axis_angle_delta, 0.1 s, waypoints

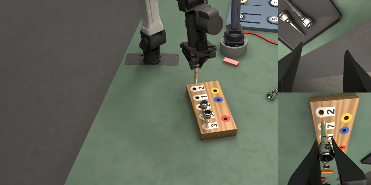R 259 -139 132, 24 10 -96, -36 93 1, 25. L 341 315 106, 36 -15 -92, -39 88 -29, 75. Camera 1418 -136 1068, -73 -12 -67, -10 99 -7

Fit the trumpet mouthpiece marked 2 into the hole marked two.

right position: -0.4 -0.3 -1.3; rotation: -0.46 0.19 -0.87 0.4; gripper: 1.5
left position: 0.0 0.0 0.0
